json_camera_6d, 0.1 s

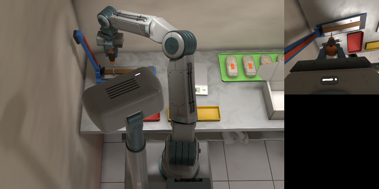R -139 -184 1566, -1 57 82, 99 11 -6, 31. Base. Camera 2315, -3 -54 -84
{"arm": {"position": [-0.139, -0.184, 1.566], "rotation": [0.121, -0.818, 0.562, 0.993, 0.107, -0.057], "gripper": 0.031}, "base": [0.000, 0.000, 0.000]}

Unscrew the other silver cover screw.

{"arm": {"position": [-0.137, -0.188, 1.560], "rotation": [-0.010, -0.824, 0.566, 1.000, -0.007, 0.006], "gripper": 0.022}, "base": [0.000, 0.000, -0.001]}
